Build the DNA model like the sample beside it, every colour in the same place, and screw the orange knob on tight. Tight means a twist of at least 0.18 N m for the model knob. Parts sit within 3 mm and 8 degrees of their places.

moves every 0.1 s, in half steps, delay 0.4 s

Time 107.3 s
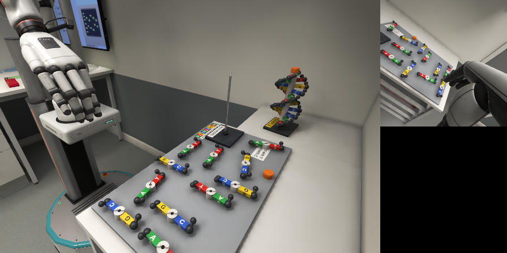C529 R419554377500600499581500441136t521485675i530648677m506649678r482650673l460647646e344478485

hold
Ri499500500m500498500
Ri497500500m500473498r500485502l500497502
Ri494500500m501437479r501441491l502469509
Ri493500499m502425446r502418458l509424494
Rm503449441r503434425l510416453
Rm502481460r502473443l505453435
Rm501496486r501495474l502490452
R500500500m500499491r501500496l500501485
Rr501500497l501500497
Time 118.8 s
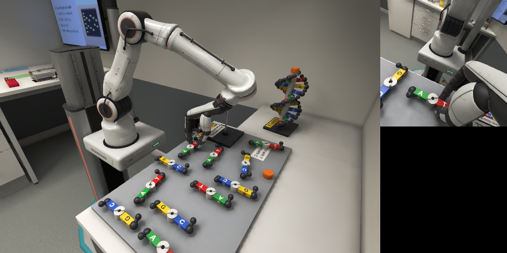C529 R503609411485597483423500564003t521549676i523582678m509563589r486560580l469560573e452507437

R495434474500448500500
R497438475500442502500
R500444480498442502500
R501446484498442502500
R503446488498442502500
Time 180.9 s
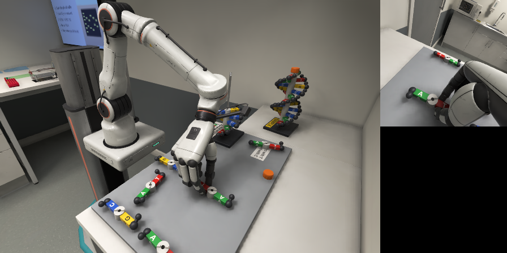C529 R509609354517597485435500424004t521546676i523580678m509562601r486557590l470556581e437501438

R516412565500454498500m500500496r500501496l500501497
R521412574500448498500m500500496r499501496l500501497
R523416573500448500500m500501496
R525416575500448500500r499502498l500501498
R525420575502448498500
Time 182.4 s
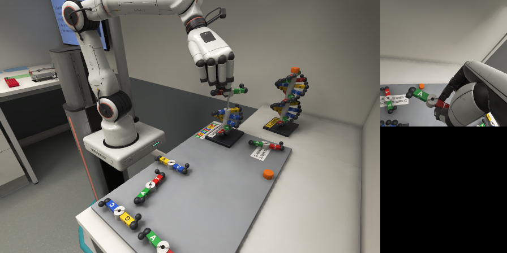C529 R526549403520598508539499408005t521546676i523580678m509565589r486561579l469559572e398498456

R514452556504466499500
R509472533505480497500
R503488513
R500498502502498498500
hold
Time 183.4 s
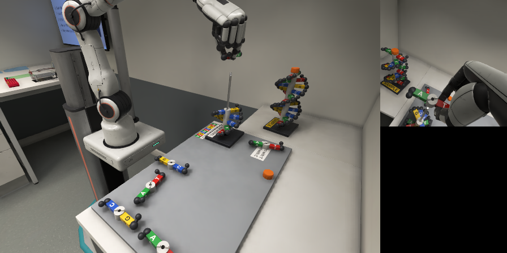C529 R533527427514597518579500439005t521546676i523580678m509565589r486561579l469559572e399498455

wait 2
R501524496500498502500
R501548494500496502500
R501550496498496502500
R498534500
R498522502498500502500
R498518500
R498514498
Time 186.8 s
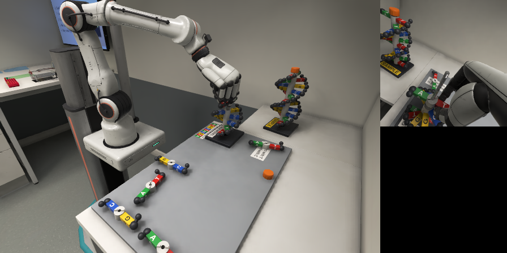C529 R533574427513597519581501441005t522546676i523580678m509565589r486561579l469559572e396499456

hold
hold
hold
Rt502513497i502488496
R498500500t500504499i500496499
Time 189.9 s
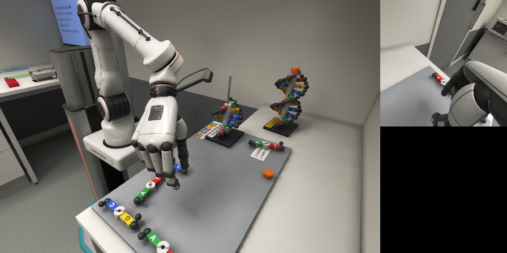C529 R491588340523597494468502405028t521532676i521601678m509562605r486557594l470556585e415497449

R483514466498518502500
R492506490
hold
hold
hold
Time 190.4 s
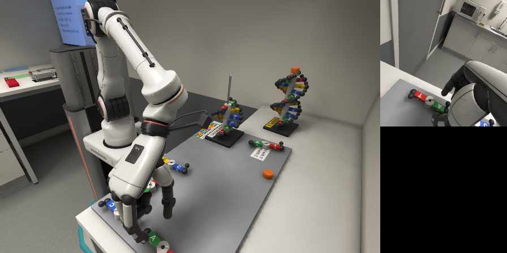C529 R479599315518597487436501423028t521532676i521601678m509562605r486557594l470556585e429501431

hold
R500498502
hold
R500498502
R500498502
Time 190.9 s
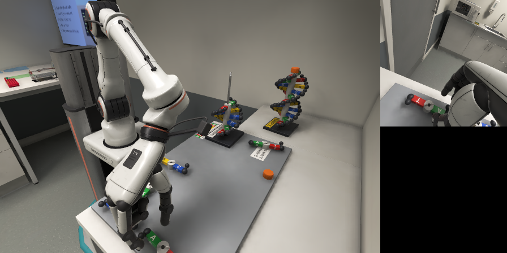C529 R478600314517597485433500426028t521532676i521601678m509562605r486557594l470556585e429501429

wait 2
R502516502t500504500i500494500
R503532505
R503538505t500504500i500494499
R500532502t500503500i500494499
R498526502t500503500i500495500
R498516502t500503500
Rt500504500i500496500
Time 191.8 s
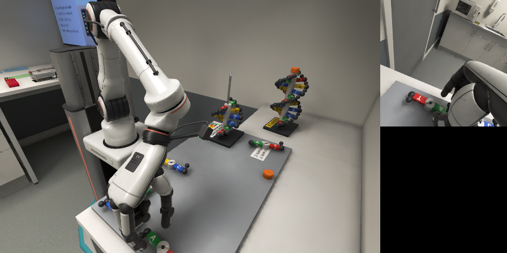C529 R479604314517597485433500425023t521535676i522597678m509562605r486557594l470556585e430502428

Rt500504500i500495500
Rt500504500i500495500
Rt500504500i500495500
Rt500504500i501495500
Rt500504500i501495500
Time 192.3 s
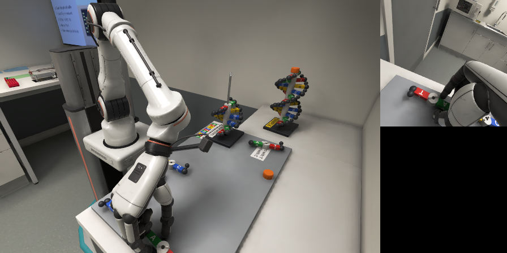C529 R479610314517597485433500426015t521540676i522591678m509562605r486557594l470556585e432502426

Rt500504500i501495500
Rt500502499i500497499
Rt500508498i501491497m500500497r500501497l501500497
R500492502t501515495i502485494m500499495r500500496l501501496
R500482502t502517495i503484494m500500495r500500496
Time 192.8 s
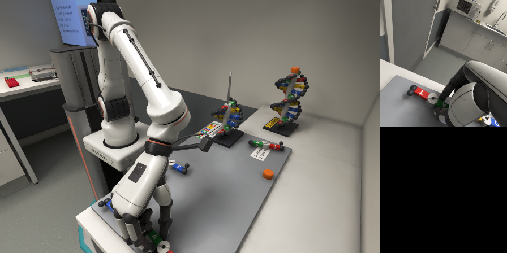C529 R479610314517597485433500426006t522546677i523583678m509562605r486557594l470556585e432502426

R500460500t502517495i503484494m500500495r500500496l501501496
R501442504500498500500m500500496r500500496
R515428532500478500500m500500496r500500496l500501497
R531422564500458500500m500500496r500501496l500501497
R540422580500450500500m500500496r499501496l500501497
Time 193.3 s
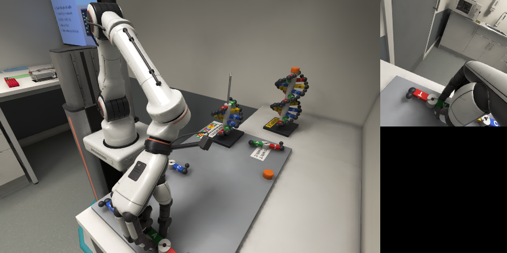C529 R479608314517597485433500425003t521547676i523581678m509562601r486557590l470556581e431502427

R545428584500448500500m500500496r499501496l500501497
R547430584502448498500m500500496l500501497
R545430584502448498500t503517495m500501497r500502497
R547430584502446498500
R547430586502446498500m500501498r500502499
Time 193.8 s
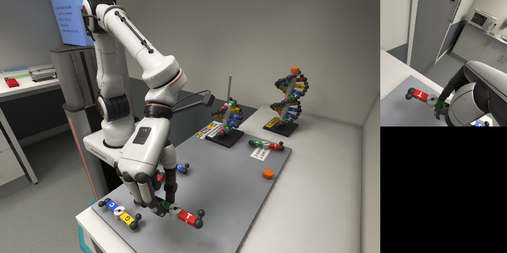C529 R486590325520597489454499411003t521547676i523581678m509562594r486558584l470558576e422498441

R547432586502448498500
R549434586502448498500
R550434589503448497500
R546436588505448497500
R548436590504446499500
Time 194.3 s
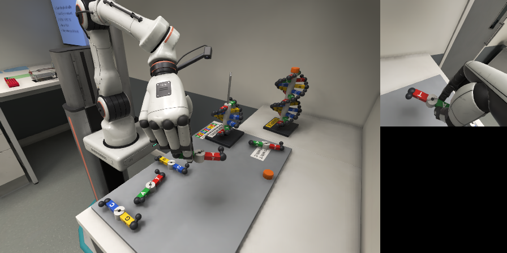C529 R499571349522598499501499400004t521547676i523581678m509563590r486560580l469559573e409497456

R548440590502446498500
R549440593503446497500
R547442594505446497500
R545444596504444499500
R545448596504444499500
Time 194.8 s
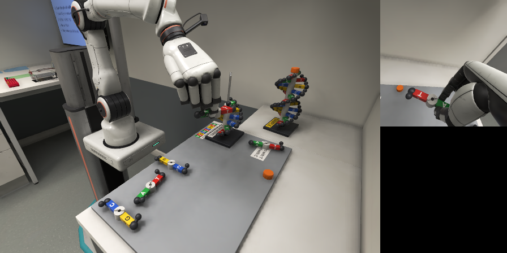C529 R512554373519598509547499412004t521547676i523581678m509564589r486560580l469559573e402498461

R545452596504446499500
R542456597504446499500
R540460597504444499500
R537462594504446499500
R529472574504458499500
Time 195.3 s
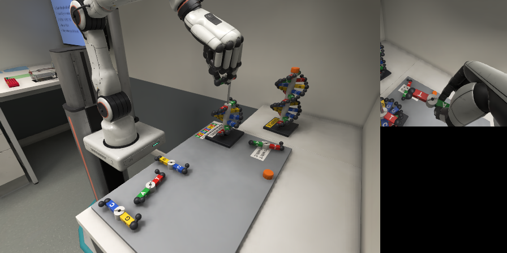C529 R525539398511598517584500446004t521547676i523581678m509564589r486560580l469559573e404498458

R519482551504472499500
R509492524504486499500
R503498507
hold
R498500500504500499500
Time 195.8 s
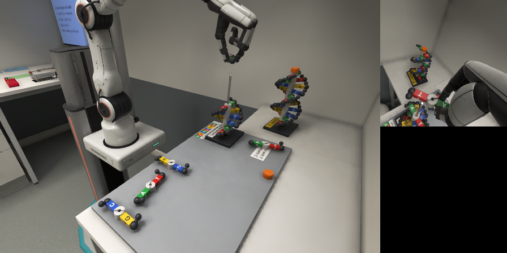C529 R535528423501598520600500491004t521547676i523581678m509564589r486560580l469559573e413497452

hold
Rt504517495r499501499l500500499
R498498500500500500500
hold
R498512500
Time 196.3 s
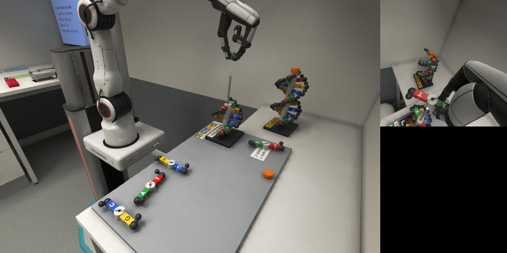C529 R537527426501597523600500498004t521547676i523581678m509564589r486560580l469559573e415497451

R498536498498500502500
R498548498
R498540500498502502500
R496528499496502499500
R498518500
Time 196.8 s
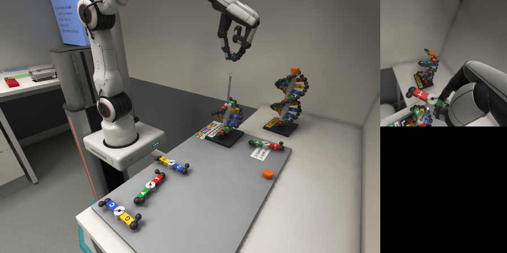C529 R537529426501597523600500498004t522547676i523581678m509564589r485561579l468559572e414497451

R498514500
R498514500
R498510500
hold
hold
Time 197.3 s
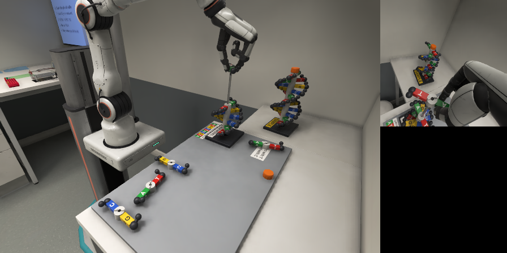C529 R537539426500598520600501497004t522547676i523581678m509564589r485561579l468559572e412497452

hold
hold
R496498499
R497498497
R497498497
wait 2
R498500500500498500500
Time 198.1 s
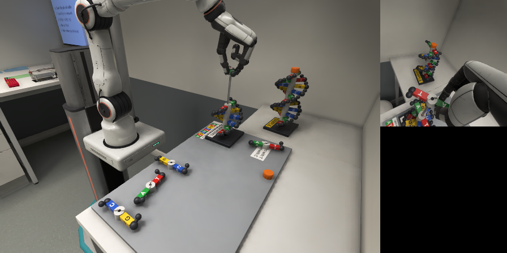C529 R537541426500598520600501497004t522547676i523581678m509564589r485561579l468559572e412497452

R498502500498496500500
R498506498500496500500
R498510498
R498514498502500498500
R496516499
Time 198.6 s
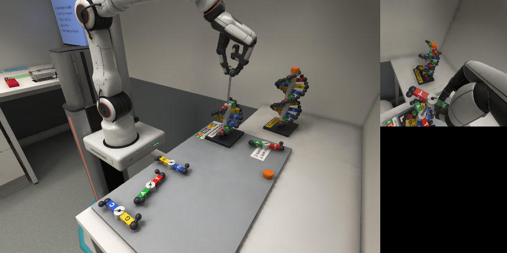C529 R537541426500598520600501497004t523547676i523581678m509564589r485561579l468559572e412497452

R496524499504500501500
R498534498504500501500
R498548498
R498552498
R498556500
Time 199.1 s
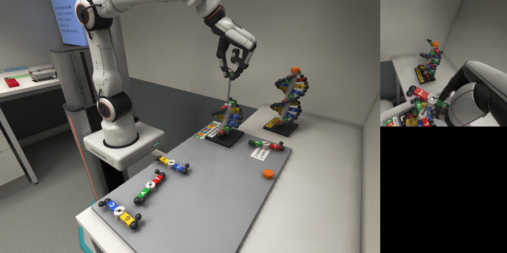C529 R537544426500598521600500499004t523547676i523581678m509564589r485561579l468559572e412497452

R496556499
R496556499
R498552498
R498540498502500498500
R498524498504502499500
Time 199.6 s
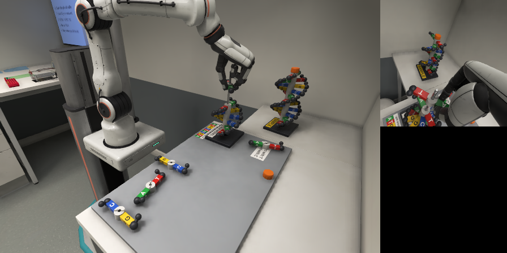C529 R537557426500597523600501499004t523547676i523581678m509564589r485561579l468559572e412497452

R497514497
R498508500
R498504500
hold
hold
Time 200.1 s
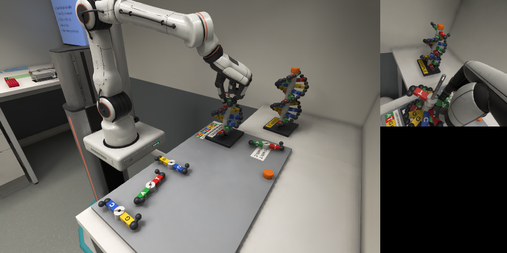C529 R537569425500597525600500499004t523547676i523581678m509564589r485561579l468559572e412497452

Rt501517495i502485495
hold
hold
hold
hold
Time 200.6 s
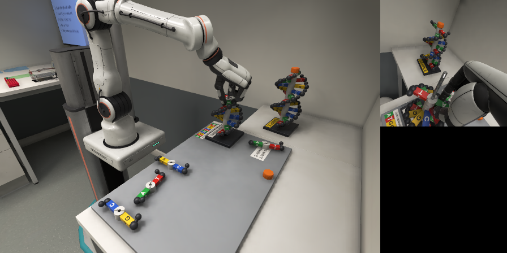C529 R537571425500597525600500499004t523547676i523581678m509564589r485561579l468559572e412497452

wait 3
Rt501514496i502486495
Rt501506498i501494498
Rt500499500i500501500
R498496498t500499500i500501500
R498488500t500499500i500502500
R498478500t500498500i500502500
R498464500t500496500i499505500m500500501r500500501l500500501
R493452492502496500500t499490500i498512500m500500503r500499502l500499502
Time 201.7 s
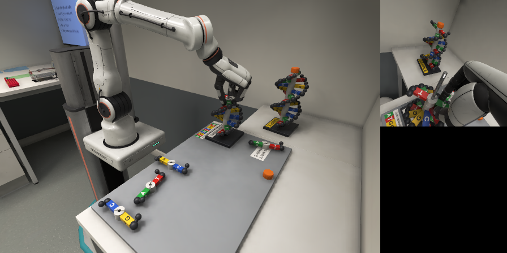C529 R537571425500597525600500499006t523546676i523583678m509564589r485561579l468559572e412497452

R471450463504486501500t499486500i499515500m500498510r500497509l501497508
R446456427506476501500t499491500m500499507r500498506l501498505
R431480411508468500500m500497507r501496506l501498507
R426510410508464502500m500498506r501498505l501499506
R426540416507460504500m499500507
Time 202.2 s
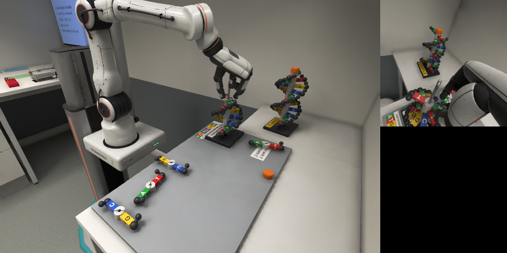C529 R536562424500597525600500501019t522538676i522593678m509563591r485560581l468558574e412497452

R429560423505458505500i499501500r500500503l501500502
R430576429505458505500r499501502
R432584436505460505500m500501501r499501502
R435590443505460505500
R436592445503458505500
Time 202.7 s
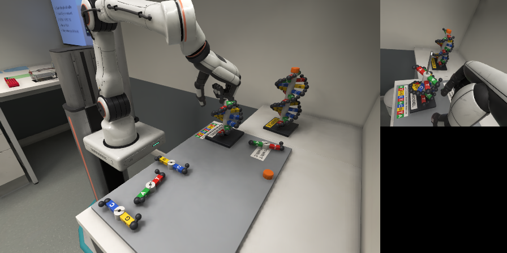C529 R516563403491595528595499532028t521531676i522601678m509561604r487556591l469555584e420497445

R434590445503458505500
R436584447503460507500
R448568456501466504500
R462546467499474504500
R479522483
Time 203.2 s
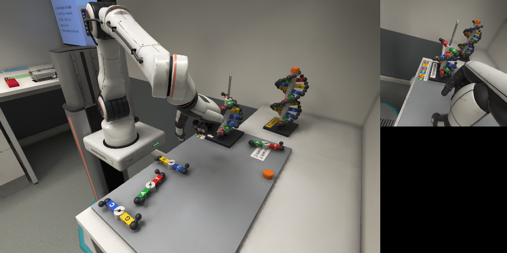C529 R498587386479594526576499565029t521531676i521602678m509561605r486557593l470555584e430502428

R493506496500496502500
R498500502
hold
hold
hold
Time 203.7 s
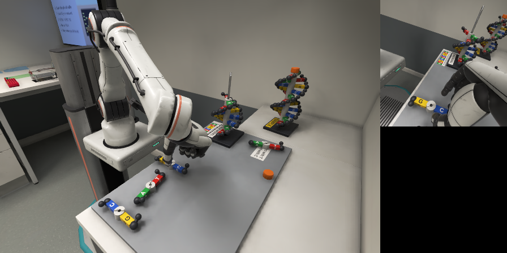C529 R487599377472594521560500580029t521531676i521602678m509561605r486557593l470555584e436508416

hold
R499500504
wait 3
R498518500t500504500i500494500
R500536500500498500500
R500542500t500504500i500493499
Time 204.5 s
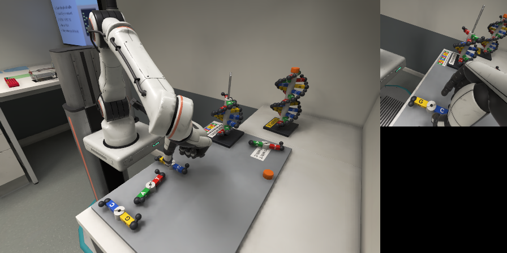C529 R487600378471593521560500580029t521531676i521602678m509561605r486557593l470555584e437508416

R500536500t500503500i500493499
R498526502t500503500i500495500
R498516502t500503500i500496500
Rt500504500i500496500
Ri500495500
